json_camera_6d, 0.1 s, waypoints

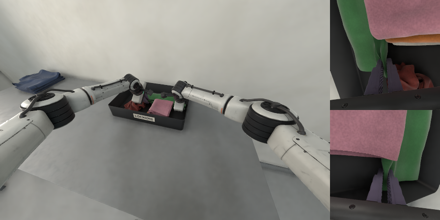R 102 -20 725, 14 27 95, 22 -95 23, 11. L -125 -64 769, 14 26 95, -23 95 -23, 10. Base. Head 6 43. Camera 512, 0 -73 -68
{"right": {"position": [0.102, -0.020, 0.725], "rotation": [-0.966, -0.178, 0.190, 0.220, -0.947, 0.233], "gripper": 0.011}, "left": {"position": [-0.125, -0.064, 0.769], "rotation": [0.964, 0.184, -0.194, -0.227, 0.947, -0.229], "gripper": 0.010}, "base": [0.000, 0.000, 0.000], "head": [0.099, 0.750]}

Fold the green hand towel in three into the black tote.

{"right": {"position": [0.103, -0.020, 0.725], "rotation": [-0.966, -0.179, 0.189, 0.220, -0.949, 0.225], "gripper": 0.007}, "left": {"position": [-0.124, -0.064, 0.770], "rotation": [0.964, 0.184, -0.194, -0.225, 0.949, -0.219], "gripper": 0.007}, "base": [0.000, 0.000, 0.000], "head": [0.117, 0.743]}
